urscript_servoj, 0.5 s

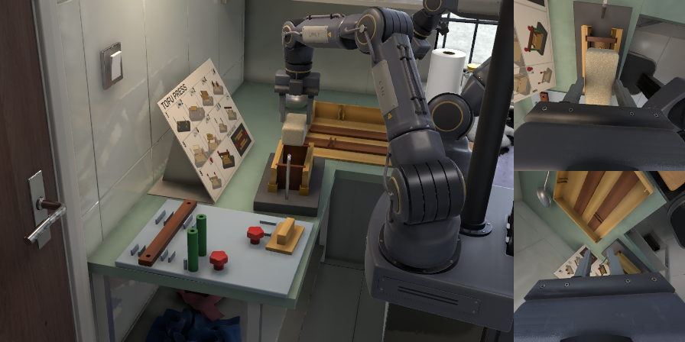R joints 3 -39 -22 123 -30 54 -77, 252 -433 1114, 50 -16 -85, -68 54 -50, 29. L joints -62 65 -30 57 14 77 141, 439 -202 1008, 0 -1 -100, -98 -20 0, 57. Torso joints 525. Base. Camera 2 1231 1598, 32 -84 -45, -93 -37 3
servoj([0.0510, -0.6767, -0.3923, 2.1513, -0.5231, 0.9423, -1.3375]) # right
rq_move(188) # right
servoj([-1.0804, 1.1389, -0.5307, 0.9873, 0.2440, 1.3434, 2.4643]) # left
rq_move(123) # left
set_torso([0.525])
set_base([0.000, 0.000, 0.0000])

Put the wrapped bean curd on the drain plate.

servoj([0.0506, -0.6766, -0.3934, 2.1512, -0.5227, 0.9424, -1.3382]) # right
servoj([-1.0760, 1.1804, -0.5222, 1.0291, 0.2548, 1.2553, 2.4681]) # left
rq_move(125) # left
set_base([0.000, 0.000, -0.0003])
